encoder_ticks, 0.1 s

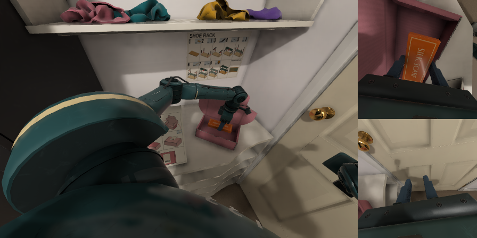R joints 45 14 -49 111 -3 -105 58, 544 -95 1016, 77 -19 -61, -24 -97 0, 30. L joints 74 42 -84 70 74 -86 -31, 551 327 870, -2 14 -99, -87 -50 -5, 59. Torso joints 415. Base. Head 55 42. Camera 77 68 1350, 43 61 -67, 82 -57 0
2561,2203,1490,3311,2008,858,2708,30,2889,2524,1092,2841,2892,1067,1691,59,415,0,0,2048,2675,2526

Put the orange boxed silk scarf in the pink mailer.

2561,2202,1489,3311,2008,858,2708,30,2844,2445,1082,2728,2859,1126,1661,54,415,0,0,2048,2673,2526
